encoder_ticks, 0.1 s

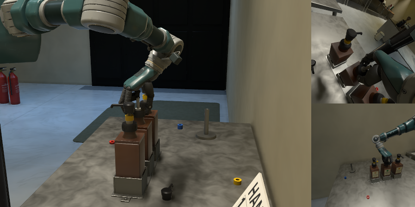R joints 101 63 -119 107 -67 98 41, 363 -291 198, 0 -1 -100, -100 1 0, 34, tips 15 22 124, 24 71 125, 6 71 125, -10 40 61, -21 40 55. Torso joints 733. Base. Camera 46 -1263 506, 34 90 -27, 93 -36 0
3192,2764,695,3261,1287,3165,2515,34,15,22,124,24,71,125,6,71,125,-10,40,61,-21,40,55,733,0,0,2048

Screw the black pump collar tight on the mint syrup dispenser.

3195,2839,694,3234,1382,3065,2719,19,17,42,119,23,62,123,6,61,122,-10,40,59,-21,40,54,733,0,0,2048
